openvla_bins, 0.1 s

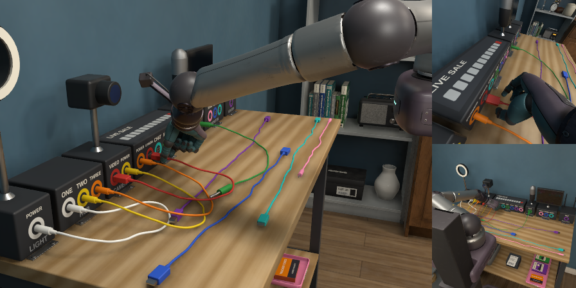R -110 25 1029, -43 79 44, 36 -30 88, 16, tips 14 26 124, 15 69 126, 6 44 71, -10 39 64, -21 39 59. Base. Camera 1196, 0 -95 -32

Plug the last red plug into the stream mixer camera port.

128 128 128 128 128 128 37 128 130 128 128 126 128 128 128 129 128 128 128 128 128 128 128 128 128
